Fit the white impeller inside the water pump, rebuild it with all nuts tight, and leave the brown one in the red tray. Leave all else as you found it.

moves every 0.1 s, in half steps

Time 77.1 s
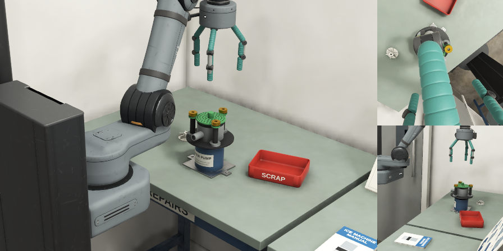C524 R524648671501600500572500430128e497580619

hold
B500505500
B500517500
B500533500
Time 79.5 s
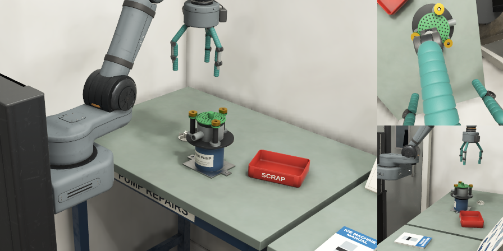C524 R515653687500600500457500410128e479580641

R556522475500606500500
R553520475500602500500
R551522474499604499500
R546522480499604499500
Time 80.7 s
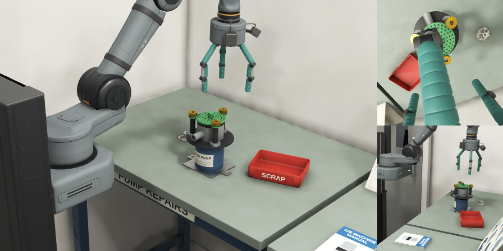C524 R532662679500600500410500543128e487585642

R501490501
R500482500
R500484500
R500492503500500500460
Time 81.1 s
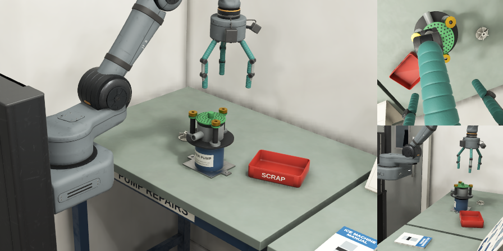C524 R532659679500600500410500543128e487585641

R500502506500500500460
R500508508500500500460
R499508507500500500460
R499510507500500500460
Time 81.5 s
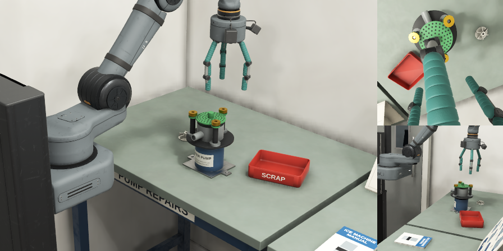C524 R532661681500600500410500543101e487586642

R499512507500500500460
R502514507500500500460
R502516507500500500460
R500518508500500500460
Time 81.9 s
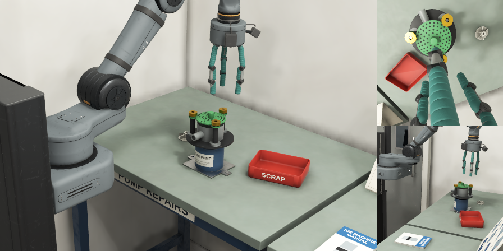C524 R532664682500600500410500543064e488587644

R500520508500500500467
R500520508
R499522507
R500522506
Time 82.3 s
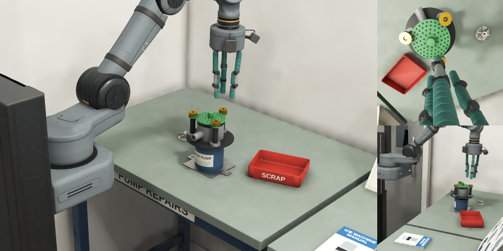C524 R532669684499600500410500543036e488589646

R500520506
R502518504
R500518503
R499520501
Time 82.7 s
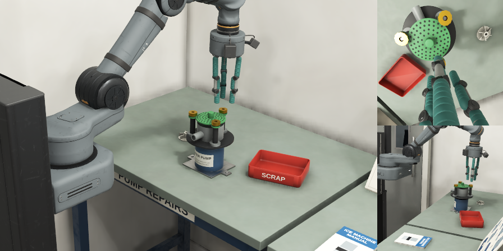C524 R532673685500600500410500543036e489590647

R500540500
R500558500
R500542500
hold
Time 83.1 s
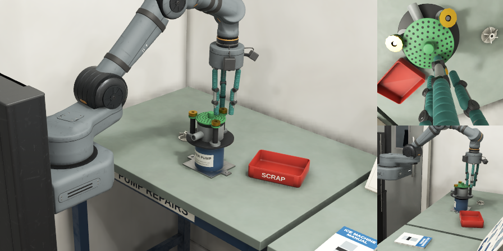C524 R532682685499600500410500543036e489592648

R500498500501500499500
hold
R500500500
R500500500500500500480
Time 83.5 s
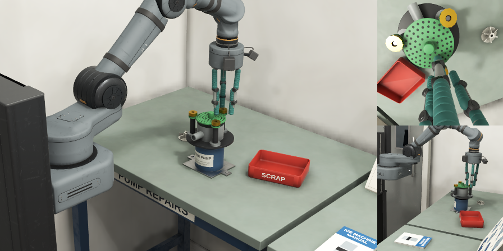C524 R532682685500600500410500543036e489592648

R500500500
hold
hold
hold
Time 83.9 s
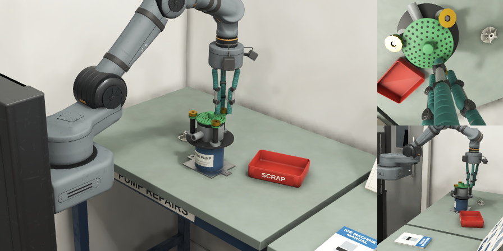C524 R532682685500600500410500543024e489591648

hold
hold
R501500499500500500490
R501500499500492500500
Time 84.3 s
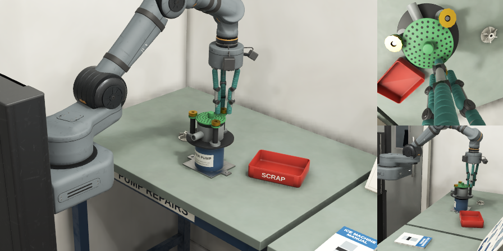C524 R532682685500600500409500542023e489591648

R501500499500450500500
R501500499500404500500
R501500499500384500500
R501500499500380500500
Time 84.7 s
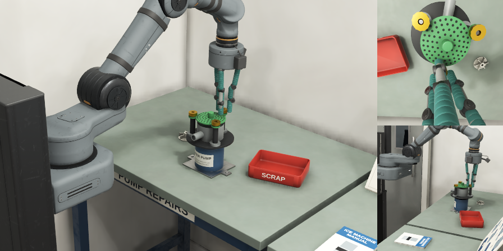C524 R532682685500600500404500474023e490591648

R501500499501382499500
R501500499503382500500
R501500499501380501500
R501500499500382500500
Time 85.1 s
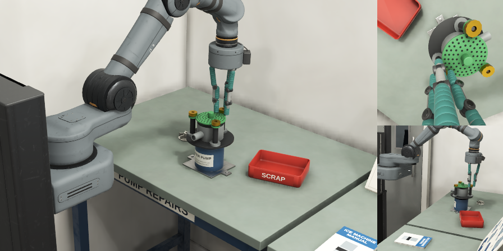C524 R532682685500600500460500408023e492590646

R501500499500382500500
R501500499501380501500
R500500500501380501500
R500500500501382501500
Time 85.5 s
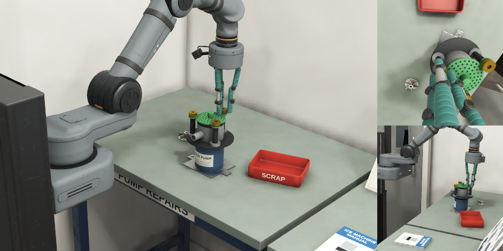C524 R532682685500600500547500412023e494590644

R500500500501380501500
R500500500501382501500
R500500500501380501500
R500500500501382501500
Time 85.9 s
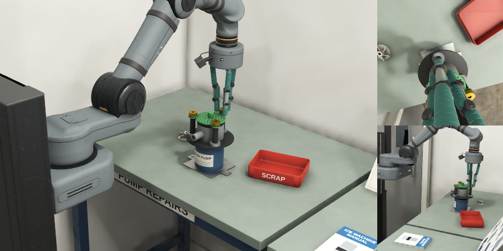C524 R532682685500600500598500482023e495590643

R500500500501380501500
R500500500501382501500
R499500499501380501500
R499500499501380501500
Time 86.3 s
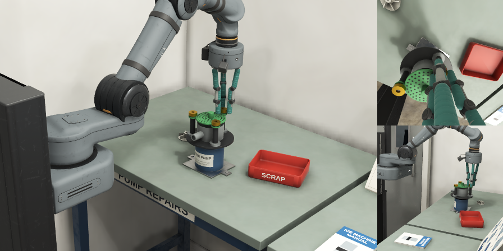C524 R532682685500600500575500566023e496591642

R499500499501382501500
R499500499501382501500
R499500499501380501500
R499500499501390501500
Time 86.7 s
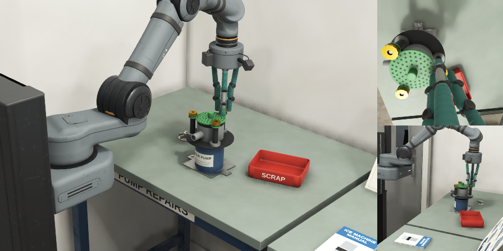C524 R532681685500600500496500600023e497591640

R499500499500432500500
R499500499500476500500
hold
hold
R499500499500500500511
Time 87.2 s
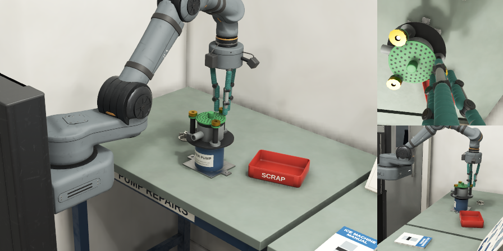C524 R532681685500600500476500597023e498592640

R499500499500508500500
R499500499500552500500
R503500500500596500500
R501500501499614501500
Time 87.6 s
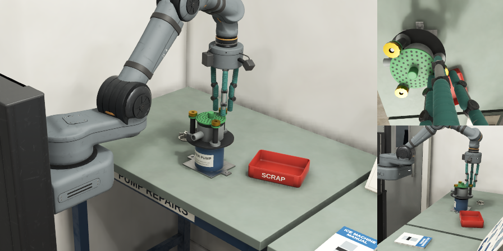C524 R532681685500600500513500599035e497591640

R500500500499618501500
R499500501499620499500
R500500500499618499500
R500500500499618499500
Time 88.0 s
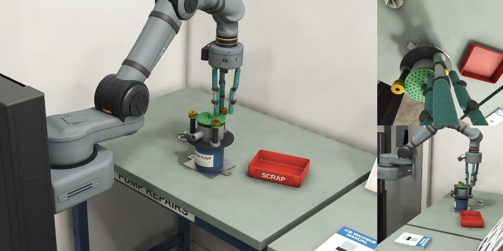C524 R532681685500600500585500552035e496591642

R500500500500620500500
R500498500500618500500
R500498500500618500500
R500500500499618499500
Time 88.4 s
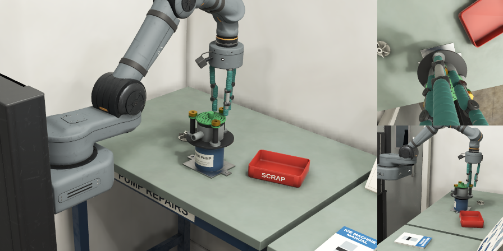C524 R532681685500600500594500465035e495590643

R500502500497618500500
R500500500500618500500
R500500500500618500500
R500500500500620500500
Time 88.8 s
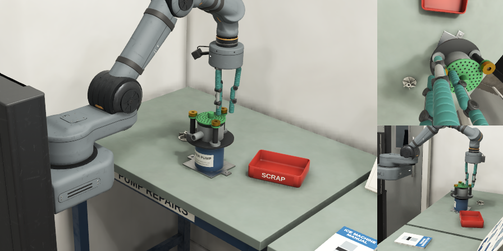C524 R532681685500600500531500405035e494590644

R500500500499618499500
R500500500499620499500
R500500500499618499500
R500500500500618500500
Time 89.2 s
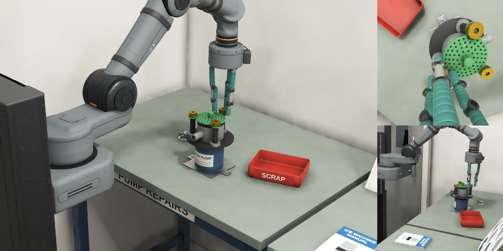C524 R532681685500600500445500416035e492590646

R500500500500620500500
R500500500497618500500
R500500500497618500500
R501500501499620499500
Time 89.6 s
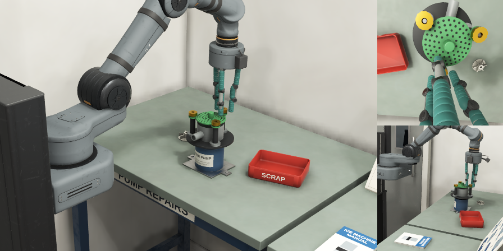C524 R532681685500600500400500491035e490591648

R500500500500610500482
R500500500500568500500
R500500500500516500500
R500500500500454500500
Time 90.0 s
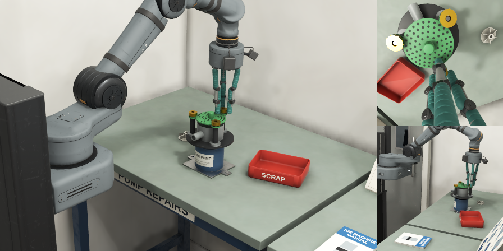C524 R532681685500600500409500541025e489592648

R500500500501404499500
R500500500501384499500
R501500501500380500500
R501500501500380500490
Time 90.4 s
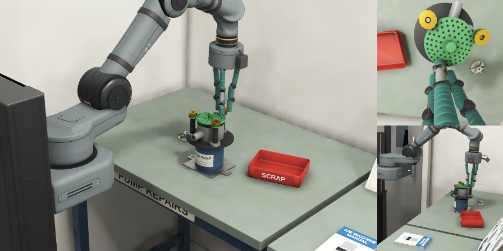C524 R532681685500600500407500463024e491591647

R500500500500382500500
R500500500501382501500
R500500500501382501500
R499500501501380501500
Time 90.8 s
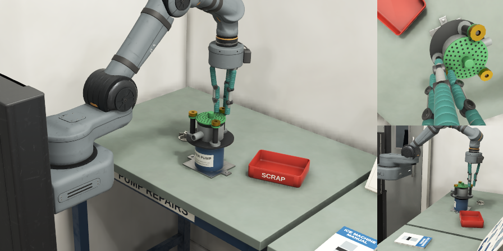C524 R532681685500600499470499404023e492590646

R499500501501380501500
R499500501501382501500
R500500500501382501500
R499500499501382501500
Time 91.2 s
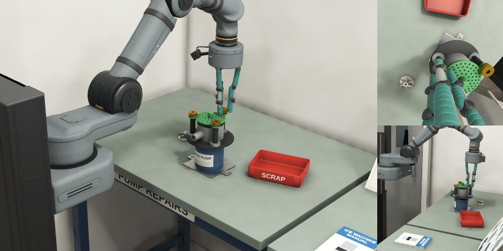C524 R532681685501600499557499418023e494590644

R499500499501382501500
R499500499500382503500
R499500499500380503500
R499500499500382503500
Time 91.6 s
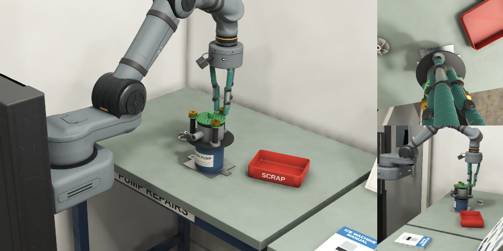C524 R532681685501600500600499493023e495590643

R499500499500382503500
R499500499501382501500
R499500499501380501500
R500500497501380501500
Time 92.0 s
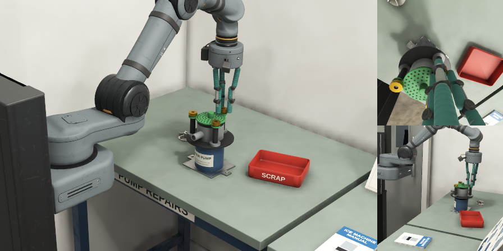C524 R532681685500600500568500574023e496591641

R500500497501380501500
R500500497500380500500
R501500499500390500500
R501500499501432501500
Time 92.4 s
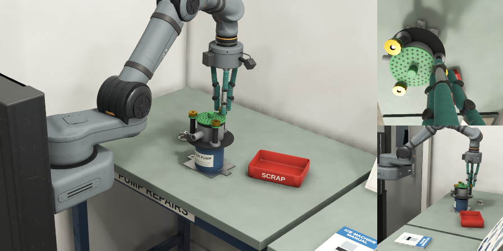C524 R532681685501600500486500599023e497592640

R501500499500476500500
hold
hold
R501500499500502500511
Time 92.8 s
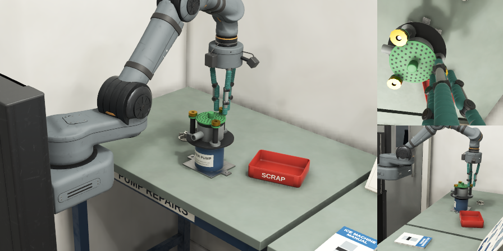C524 R532681685500600500476500597023e498592640

R501500499500510500500
R501500499500546500500
R499500501500586500500
R497500503499608501500
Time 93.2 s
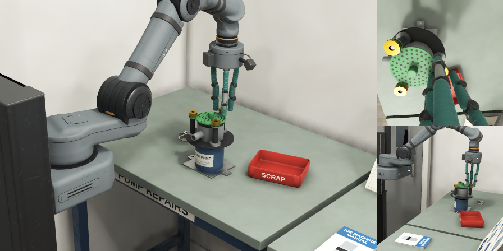C524 R532681685500600500510500599035e497591640

R499500501499610501500
R500500500499610499500
R501500499499610499500
R500500500500608500500
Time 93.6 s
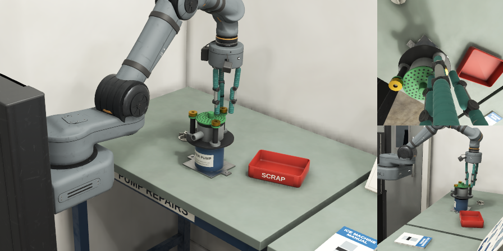C524 R532681685500600500580500560035e496591642

R500500500500610500500
R500500500499610499500
R500498500499610499500
R500500500500610500500
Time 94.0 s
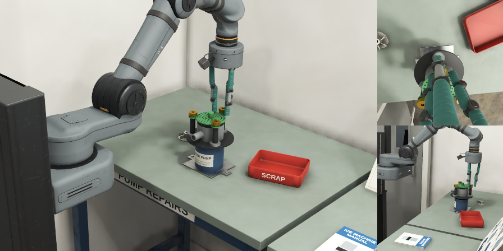C524 R532681685500600500598500481035e495590643

R500500500500610500500
R500500500500610500500
R500500500500610500500
R500500500499612501500
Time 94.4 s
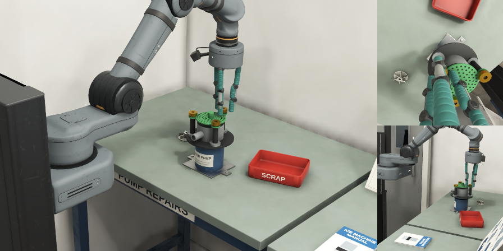C524 R532681685500600500552500415035e494590644

R500500500497610500500
R500500500499608499500
R500500500499608499500
R500500500500610500500
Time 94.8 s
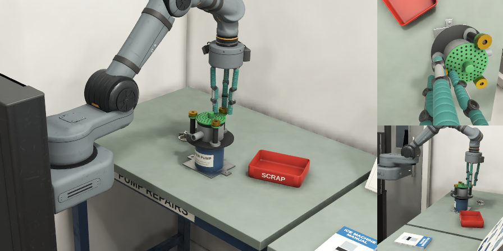C524 R532681685500600500472500404035e492590645

R501500501499610499500
R501500501499608499500
R499500501499608499500
R500500500500608500500
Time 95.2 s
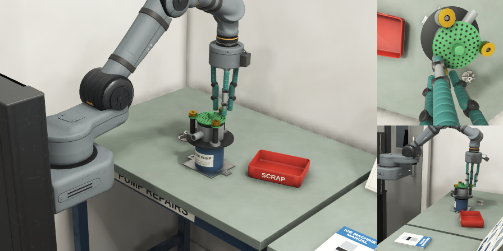C524 R532681685500600500410500456035e491591647

R500500500500610500500
R500500500499612499500
R500500500499600499481
R500500500500562500500
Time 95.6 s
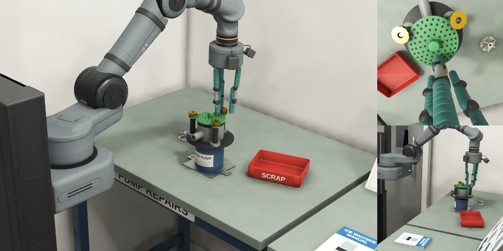C524 R532681685500600500406500534035e489591648

R500500500500514500500
R500500500500454500500
R500500500500404500500
R500500500500384500500
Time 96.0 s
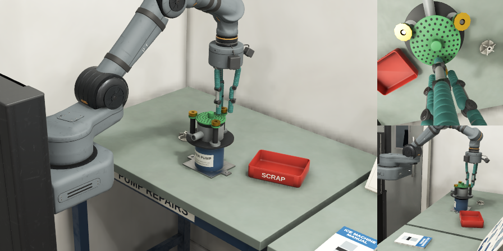C524 R532681685500600500400500508025e489591648

R500500500500382500500
R500500500501382501500
R501500499501380501500
R501500499501382501500
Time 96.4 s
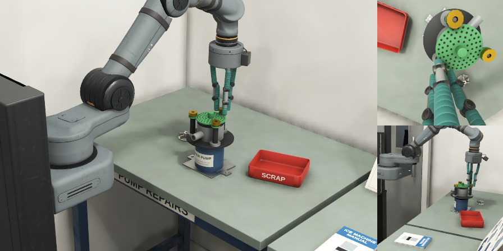C524 R532681685500600500431500427024e491590647

R501500499501380501500
R500500500501382501500
R500500500501382501500
R500500500501382501500
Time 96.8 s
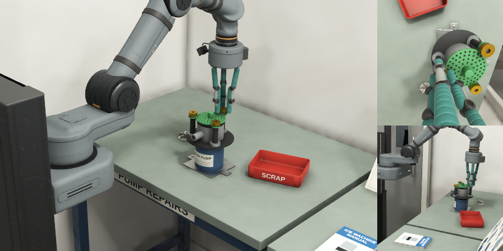C524 R532681685500600499515499401023e493590645

R500500500501382501500
R500500500501380501500
R500500500501380501500
R500500500501380501500
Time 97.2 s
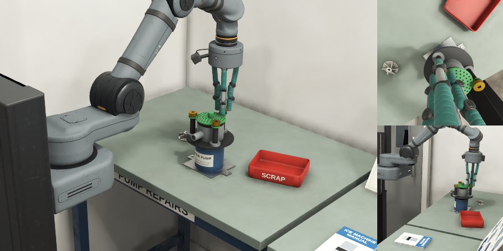C524 R532681685501600500587499450023e494590643

R500500500501382501500
R500500500501382501500
R500500500501380501500
R500500500501382501500
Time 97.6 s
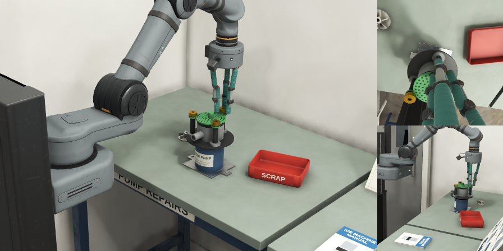C524 R532681685500600500593500536023e496590642

R499500501500380500500
R499500501500380500500
R500500500501380501500
R499500499501382501500
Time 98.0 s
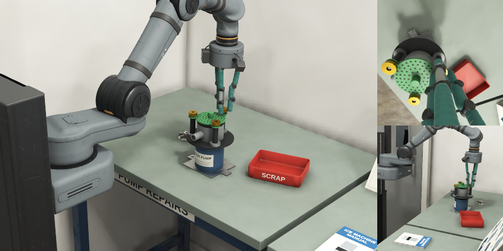C524 R532681685500600500530500595023e497591641

R499500499501388501500
R499500499500430500500
R499500499500476500500
hold
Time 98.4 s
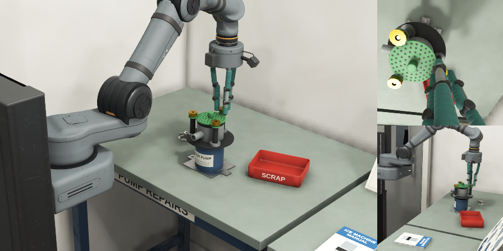C524 R532681685500600500477500597023e498592640

hold
R499500499500502500510
R499500499500510500500
R499500499500548500500
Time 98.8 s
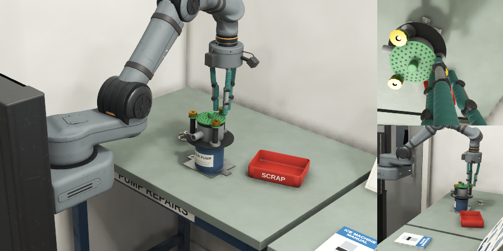C524 R532681685500600500479500598032e497592640

R500500500500588500500
R501500501500606500500
R501500501500608500500
R500500500500608500500
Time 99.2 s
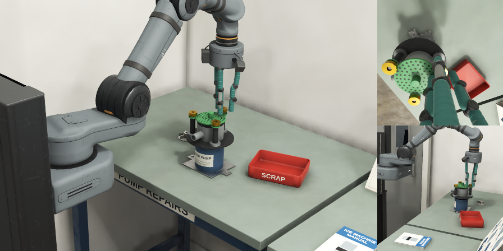C524 R532681685500600500549500587034e497591641

R500500500499610501500
R500500500499610501500
R500500500499610499500
R500500500499608499500
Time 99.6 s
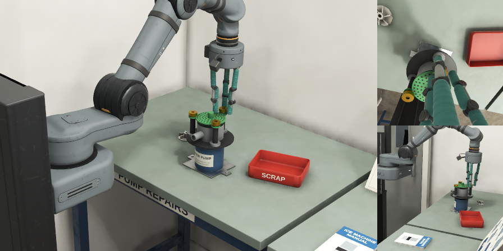C524 R532681685500600500598500522034e496590642

R500498500500608500500
R500500500500608500500
R500500500499610499500
R500500500499608499500
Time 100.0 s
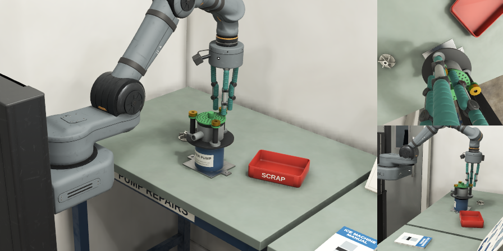C524 R532681685500600500583500444034e494590643

R500500500500608500500
R500500500500610500500
R500500500499610501500
R500500500499608501500
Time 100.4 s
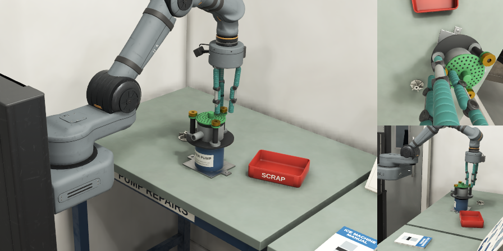C524 R532681685500600500514500401034e493590645

R500500500499608499500
R500500500499610499500
R500500500499608499500
R500500500499608499500
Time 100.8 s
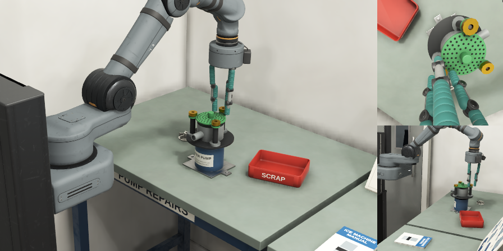C524 R532681685500600500438500422034e492590646

R500500500499610499500
R500500500500610500500
R500500500500602500482
R500500500500564500500
